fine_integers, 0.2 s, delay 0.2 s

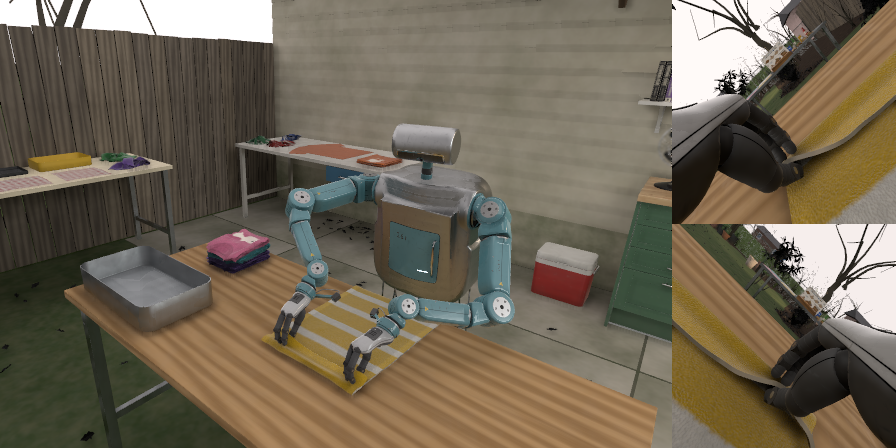R 667 -97 826, 39 4 -92, 91 11 39, 14, tips 15 32 124, 21 61 125, 4 61 125. L 663 147 826, 39 -4 -92, -91 9 -40, 13, tips 15 -33 124, 21 -61 125, 4 -61 125. Base. Camera 1403 690 1576, -72 -60 -34, -64 76 2
66732,-9667,82580,18889,21220,4293,1374,1506,3249,12446,2126,6119,12550,431,6126,12542,66308,14676,82629,-19078,20981,-4305,1267,1507,-3314,12429,2091,-6099,12520,384,-6064,12511,0,0,0

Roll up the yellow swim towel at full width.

66052,-9691,82641,19405,21756,3439,2747,1494,2580,12449,2128,6746,12552,430,6629,12540,65748,14667,82677,-19582,21549,-3374,2569,1499,-2675,12433,2088,-6679,12516,381,-6696,12520,-9,0,0
